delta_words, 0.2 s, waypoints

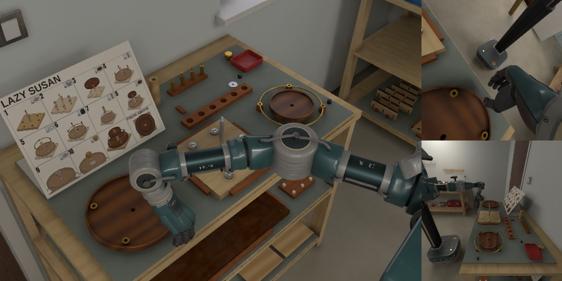R -94 973 685, -26 95 18, 87 31 -38, 30, tips 15 24 124, 21 69 125, 4 69 125, -13 70 122, -27 72 109. Base. Camera 1066, 0 70 71, 100 0 0

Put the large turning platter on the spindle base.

R left 13 down 4 near 3 tipnear 1 cw 10 tipleft 3 open 1t500499500i500500500m500501500r500500500l500499500 B500500500
